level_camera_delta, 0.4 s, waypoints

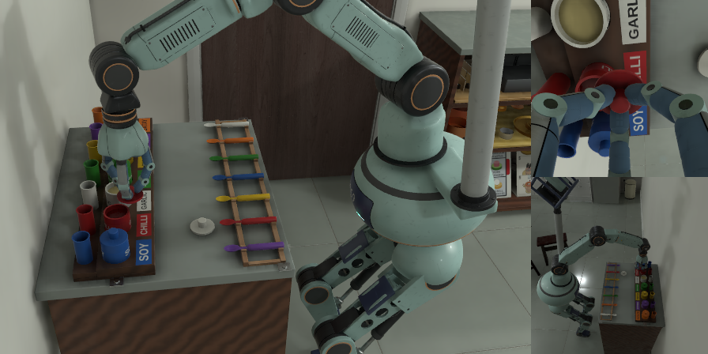R -238 668 905, 1 100 0, 90 -1 -44, 11, tips 0 -13 146, 12 7 146, -12 7 146. Base. Camera 776, 2 57 82, 100 -4 0

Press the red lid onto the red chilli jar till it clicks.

R474504481500500501517t500528482i465479469m533481471 B500500500
